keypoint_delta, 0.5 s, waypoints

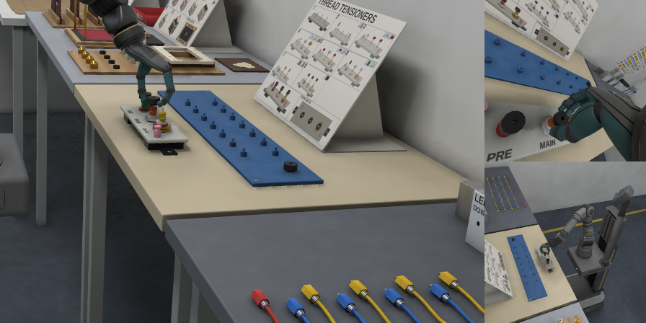R -146 398 1579, -1 100 0, 93 1 -36, 27, tips 13 19 105, 20 58 105, 5 58 105. Base. Camera 470, 3 31 95, 100 -8 0

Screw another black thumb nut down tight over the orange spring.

R499499500516500453487499547t500501500i500500500m500500500 B500500500
